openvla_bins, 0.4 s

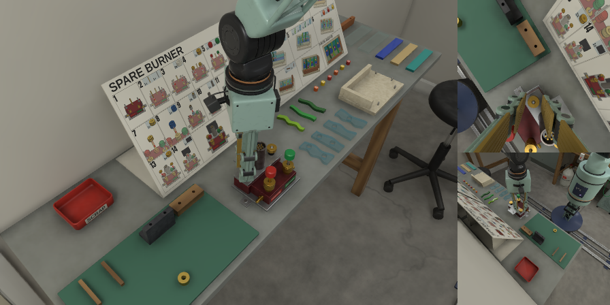R 37 32 888, 0 69 72, -14 -72 68, 34. Camera 753, 0 -69 -73

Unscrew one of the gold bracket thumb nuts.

128 130 130 128 128 128 50
